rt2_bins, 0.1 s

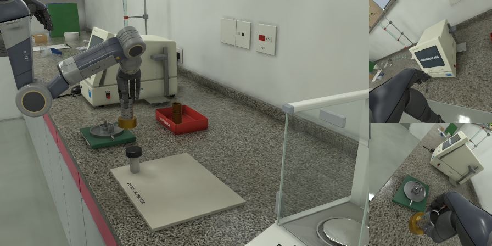R 369 -344 175, -1 0 -100, 73 69 -1, 29, tips 15 27 123, 21 70 125, 4 72 126, -12 66 122, -28 68 109. L 492 141 370, 0 0 -100, -100 0 0, 96, tips 15 12 123, 21 -106 124, 4 -106 125, -13 -107 122, -28 -104 102. Base. Camera -598 -1092 550, 82 45 -35, 48 -88 -1

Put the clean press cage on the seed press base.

0 136 145 126 128 126 148 219 128 128 128 128 128 128 128 128 128 128 128 128 128 128 128 128 128 128 128 128 128 0 128 128 128 128 128 128 128 128 128 128 128 128 128 128 128 128 128 128
